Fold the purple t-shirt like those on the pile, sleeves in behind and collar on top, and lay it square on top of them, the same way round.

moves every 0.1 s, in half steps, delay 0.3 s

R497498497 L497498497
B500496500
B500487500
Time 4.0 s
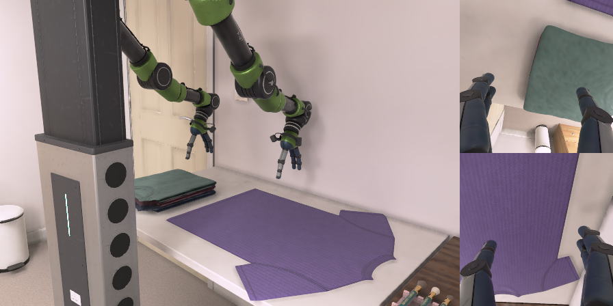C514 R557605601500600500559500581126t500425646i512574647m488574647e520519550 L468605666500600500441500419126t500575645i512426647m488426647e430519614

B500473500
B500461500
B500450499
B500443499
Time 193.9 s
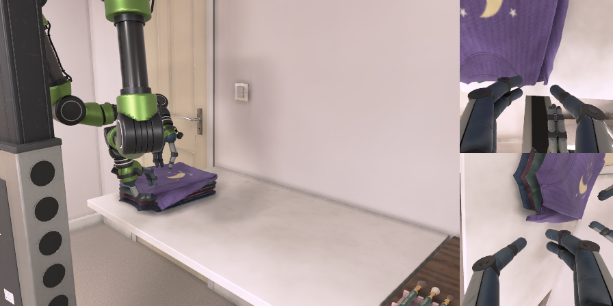C514 R430616574544570556526431567031t500475646i512523646m488523647e446545478 L439603608494598482573492433043t500531646i512471647m488471647e362545577

R490512501506520507500 L502512491500502500500
R494506500 L500506494
hold
hold
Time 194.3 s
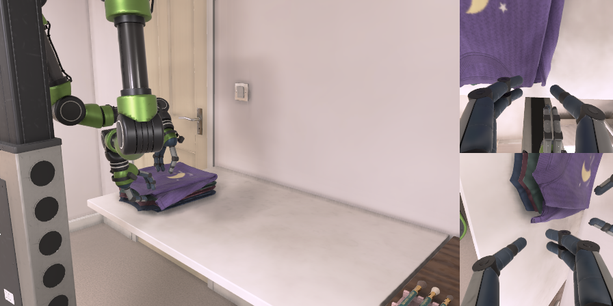C514 R428619574549571551541430558031t500475646i512523646m488523647e445546481 L440606606494598481572492431043t500531646i512471647m488471647e363545576

R498500499500500500500
hold
hold
R500498500
hold
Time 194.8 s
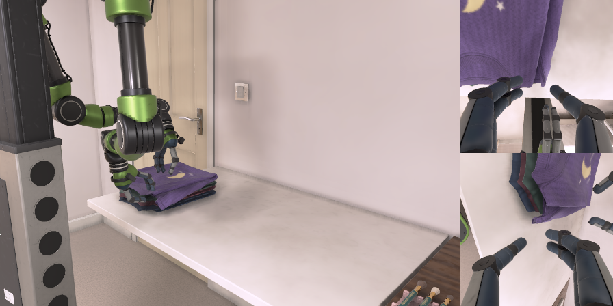C514 R427619574549571551543430556031t500475646i512523646m488523647e445546481 L440607606494598482572492431043t500531646i512471647m488471647e363545576

L498500501
hold
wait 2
R499500502505508505500t500501500 L498502499
R499502504509514510500 L495506497502500501500
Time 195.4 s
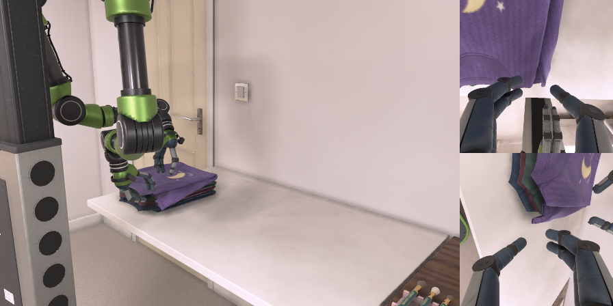C514 R428619574549571550543430556031t500475646i512523646m488523647e445546482 L440607606494598481572492431043t500531646i512471647m488471647e363545576

R502504506514520513500 L495510495503500503500
R502506508515522515500 L495510495504502505500t500499500
R502504508515522517500 L495510495504502505500
R502504508515522517500 L495510495504502505500i500501500m500501500
R502504508517522516500 L495510495504500505500
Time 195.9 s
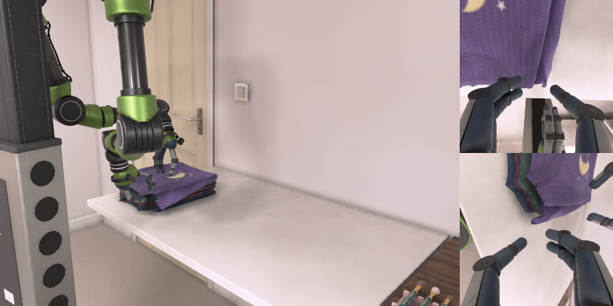C514 R428620575550571550550429550030t500476646i512523646m488523647e445546481 L440608606493598482572493431043t500531646i512471647m488471647e363545576

R502506508516522514500 L495510495t500499500
R504506507516522514500 L493510496502500506500
R502506508515522517500m500499500 L493512496i500501500m500501500
R502506508515522517500 L495510495504502505500
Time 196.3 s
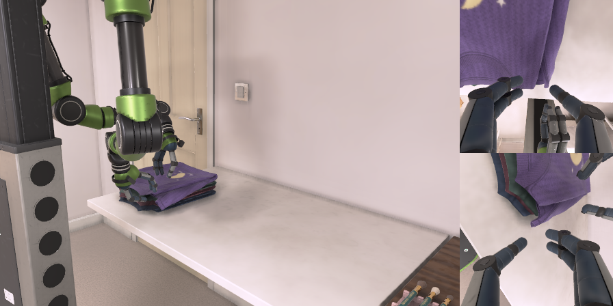C514 R428621577550571550562431537030t500476646i512523646m488523647e445546479 L439610605490598484571496430042t500530646i512471647m488471647e363545576

R502506508515522517500 L495510495504502505500t500499500
R502506506517522516500 L495510495504502505500
R502504506517522516500 L495510495
R502504506517522516500 L495510495503500503500
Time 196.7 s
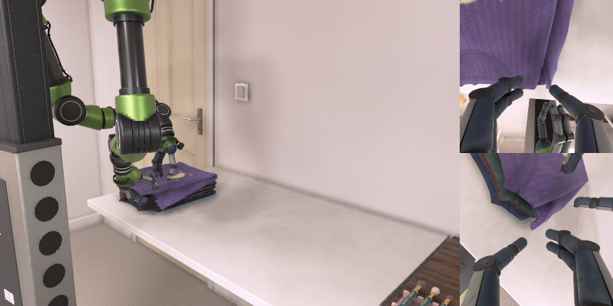C514 R429622578550571550572434521029t500476646i512523646m488523647e445545478 L438612605487598485571499430040t500529646i512472647m488472647e363545575

R502506508517522516500 L495510495504500505500i500501500m500501500
R502506508517522516500 L493512496
R502506508517524516500t500501500 L495510497502502506500t500499500
R502506506517524516500i500499500 L495510497502502506500
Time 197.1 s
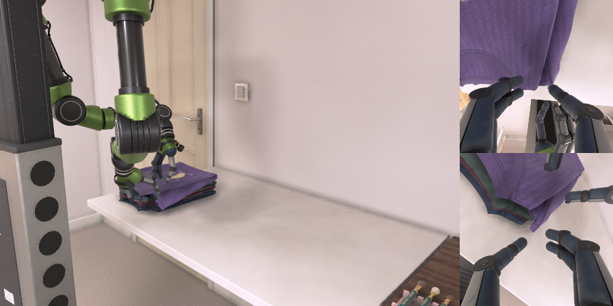C514 R430623579550571550580440505029t500476646i512523646m488522647e445545476 L437614604484598487571502429039t500529646i512472647m488472647e364545575

R502508506518524518500 L495510497504502505500
R502508506518522518500 L493512496
R502508506518522518500 L495510495503502503500t500499500m500501500
R502506506517522516500 L495510495504502505500i500501500
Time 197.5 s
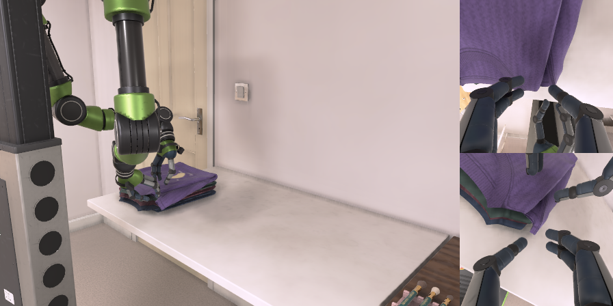C514 R430624581550571550585448488029t500477646i512523646m488522647e445545476 L437616604481597489570506429038t500528646i512473647m488473647e364545575

R502506508517524516500 L495510495
R502506508518524518500 L495510495504500505500m500501500
R502508508518524518500 L493510496502500506500t500499500
R502508506518524518500 L493510496502502506500i500501500
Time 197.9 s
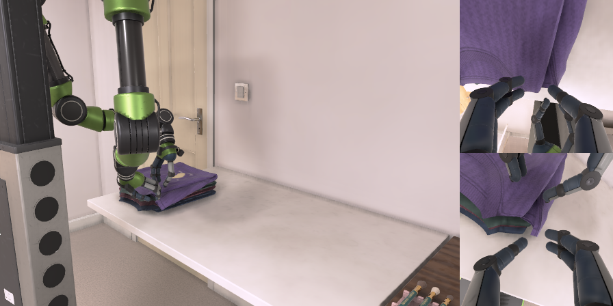C514 R431625582550571550587459472028t500477646i512522646m488522647e445544475 L436618603478597491569509428037t500527646i512473647m488473647e365545575

R502508506517524516500 L495510497
R499504502512516511500 L497506497502502501500
L498504499502500501500
hold
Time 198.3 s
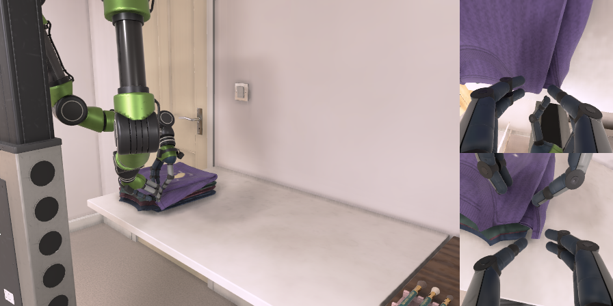C514 R432627584550571550585471456028t500477646i512522646m488522647e445544475 L435620603475596492569512428035t500526646i512474647m488474647e365545575

R499500498
hold
hold
R501502502501502502500 L500502500498500501500
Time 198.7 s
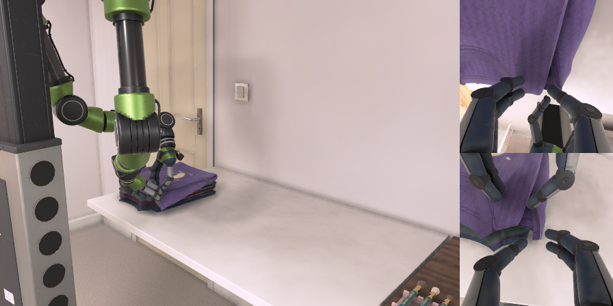C514 R432627584550571550583478449028t500477646i512522646m488522647e445545475 L434621603474596493568514428034t500526645i512474647m488474647e366545575

R503506503 L500504500495500504500
R505508505501502504500 L500506500493500506500
R505508505501502504500 L502506499493500506500
R505508505501502504500 L500508500495500505500
R505508505499504504500 L500508500495500505500
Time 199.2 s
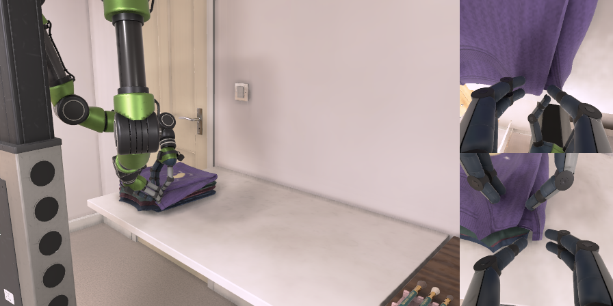C514 R432628584550571550583479448028t500477646i512522646m488522647e445545475 L435621603473596492568513428034t500526645i512474647m488474647e366545576

R505510503t500499500 L500508500495500505500
R507510504499504504500 L500508500493500506500
R507512504 L502506501493500504500
R507512504499504504500 L502508501493500504500
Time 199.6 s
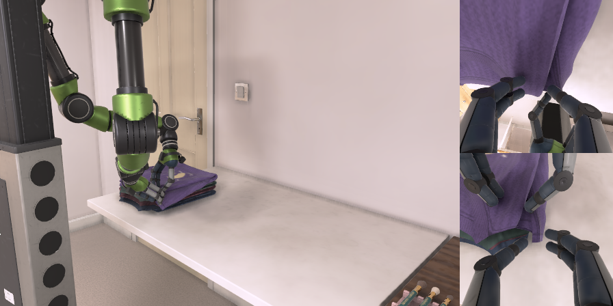C514 R433629585549572549582481447027t500478645i512522646m488522647e444545476 L435623603469594489568513427034t500526645i512474647m488474647e370543578

R507512504t500497501 L501508502495500504500
R507510504499502504500t500496501 L501508502495500505500
R504506505501502502500 L500504500
Rt500497501
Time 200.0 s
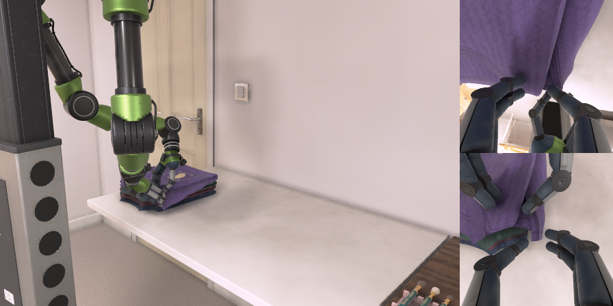C514 R434631586548573548582483445026t500479645i512522646m488522647e442545477 L435624603466593485567513427034t500526645i512474647m488474647e373542580

hold
R498498501
hold
Rt500502500i500498500m500497500 Lt500498500i500503500m500503500
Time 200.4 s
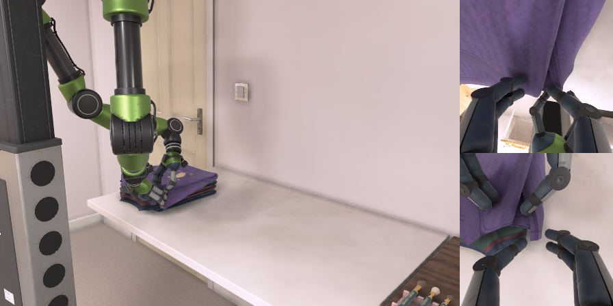C514 R435633586547574548582484444029t500476646i512522646m488522647e442545477 L436625603464592483567513427034t500526645i512474647m488474647e376540582

Rt500505498i500497499m500496499 L499500498t500493498i500505499m500505499
Rt500512496i500492498m500492498 Lt500487496i500510497m500510497
Rt500518493i500488496m500488496 Lt500484494i500512496m500512496
Rt500513495i500491497m500491497 Lt500504502i500498501m500498501
Rt500507498i500494499m500493498 Lt500505503i500497502m500497502
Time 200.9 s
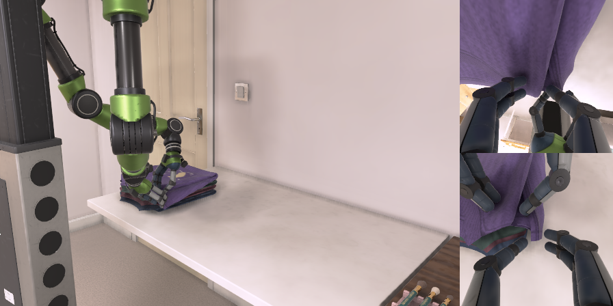C514 R435632587547574548581484444024t500479645i512520646m488520646e442545478 L436625603464592483567513427027t500522645i512477646m488478646e376540582

Rt500501501m500497500 Lt500501502i500500501m500500501
Rt500502501i500497500m500497500 L499500496t500490497i500508498m500508498
Rt500501501 Lt500482492i500514495m500514495
Rt500499501i500500501m500500501 Lt500501501i500499501m500499501
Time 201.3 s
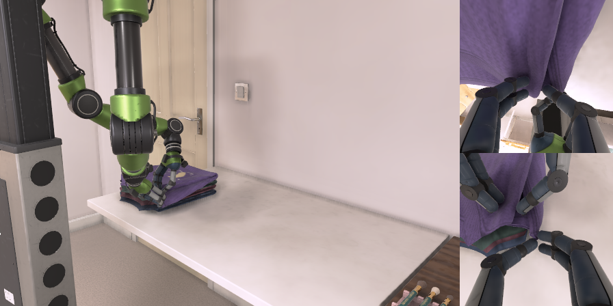C514 R435632587547574548581484444000t500494640i512510643m488509643e442545478 L436625603464592483567513427022t500519645i512480646m488480646e376540582

Rt500497502i500501502m500502502 Lt500500501i500500501m500500501
Lt500498500i500502500m500502500
Rt500497502i500501501 L499498498t500494498
Rt500502500i500497500m500498500 Lt500489495i500510496m500510496
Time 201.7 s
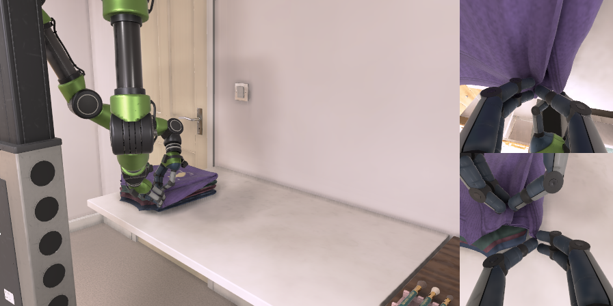C514 R435632587547574548581484444000t500494641i512509643m488508643e442545478 L436625603464592483567513427000t500507640i512489643m488490643e376540582

Rt500506498i500495498m500495498 Lt500489495i500510496m500510496
Rt500512494i500491496m500490496 L499500498t500486493i500514495m500513495
Rt500512494i500490496m500490496 Lt500487493i500514495
Rt500516491i500486493m500487494 L499500498t500486493i500515494m500511496
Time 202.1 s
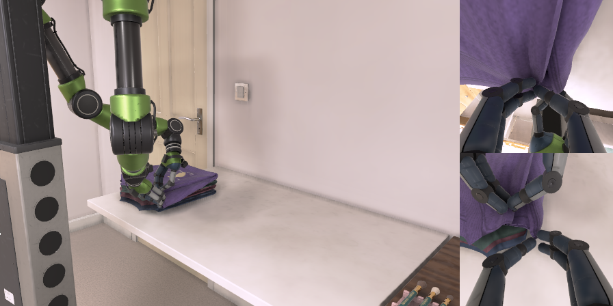C514 R435632587547574548581484444000t500492643i512509645m488509645e442545478 L436625603464592483567513427000t500504640i512491643m488493643e376540582

Rt500516491i500485493m500487494 Lt500486492i500515493m500512495
Rt500516491i500485493m500487494 Lt500485492i500516493
Ri500485493 Lm500512494
Rt500515491i500485493m500487494 Lt500485491m500512494
Lt500485491i500517492m500512494
